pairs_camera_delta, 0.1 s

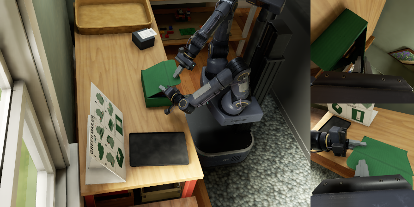R 114 -156 1774, -53 78 32, -62 -62 48, 0. L 37 -86 1779, -56 -44 70, -47 -52 -71, 7. Base. Camera 2152, 6 -65 -76

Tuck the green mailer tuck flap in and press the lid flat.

R: position x=+0 y=+16 z=+17 rotation rx=+0.3 ry=+0.3 rz=-0.2 | L: position x=-2 y=+0 z=-3 rotation rx=+0.9 ry=+0.3 rz=-0.6 grip=-7 | base forward=+0 left=+0 turn_left=+0.0
